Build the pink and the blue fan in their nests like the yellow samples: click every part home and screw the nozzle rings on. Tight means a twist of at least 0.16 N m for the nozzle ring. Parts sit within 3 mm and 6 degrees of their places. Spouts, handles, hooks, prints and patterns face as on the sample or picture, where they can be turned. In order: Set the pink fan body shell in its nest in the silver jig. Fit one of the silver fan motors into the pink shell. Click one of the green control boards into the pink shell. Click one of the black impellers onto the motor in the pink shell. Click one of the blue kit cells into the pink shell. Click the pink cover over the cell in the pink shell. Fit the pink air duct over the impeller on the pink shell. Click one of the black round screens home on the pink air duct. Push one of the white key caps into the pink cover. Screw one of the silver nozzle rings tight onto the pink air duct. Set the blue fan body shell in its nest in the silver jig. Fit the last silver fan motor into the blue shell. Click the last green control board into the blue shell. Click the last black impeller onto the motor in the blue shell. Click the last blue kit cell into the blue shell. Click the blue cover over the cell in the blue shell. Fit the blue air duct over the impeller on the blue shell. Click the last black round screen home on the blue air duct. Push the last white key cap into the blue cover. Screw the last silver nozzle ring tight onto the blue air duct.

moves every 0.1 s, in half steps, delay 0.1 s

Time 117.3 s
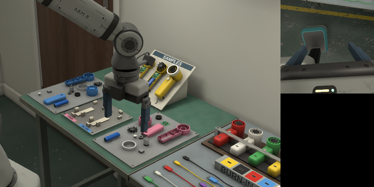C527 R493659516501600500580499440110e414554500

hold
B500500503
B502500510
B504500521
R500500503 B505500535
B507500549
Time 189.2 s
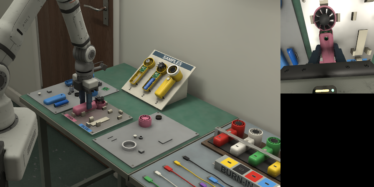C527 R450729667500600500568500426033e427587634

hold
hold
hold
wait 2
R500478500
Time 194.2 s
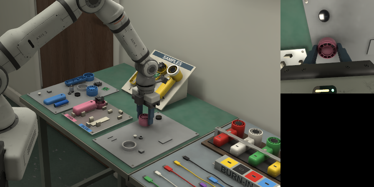C527 R510731646501600500567499426050e458601616

R448470537499494502500
R428468547500492500500
R417468557500490500500
R413472559502488501500
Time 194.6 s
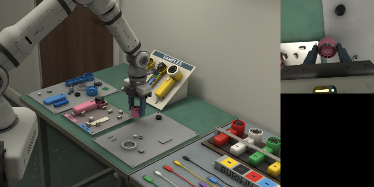C527 R499725653501600500570499428050e451595619

R412474560500488503500
R409476561499488502500
R409482561500490500500
R413488559502490501500
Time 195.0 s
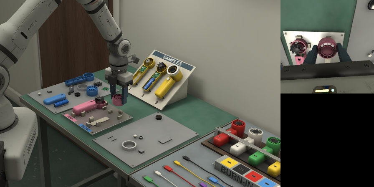C527 R481720666500600500576500435050e439588626

R426496551502490501500
R443504540500492500500
R465510522
R483512510
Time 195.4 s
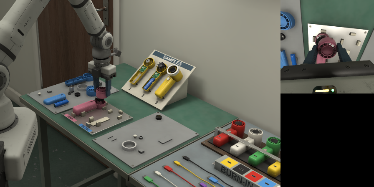C527 R466718676501600500580500439050e430586632

R496508502
hold
hold
hold
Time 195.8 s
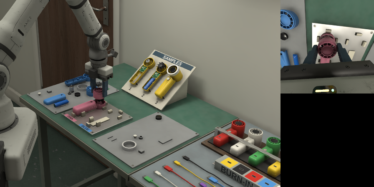C527 R463721678501600500580500440050e430587633

R500504500
R500512500
R500522500
R500528500
R500524500
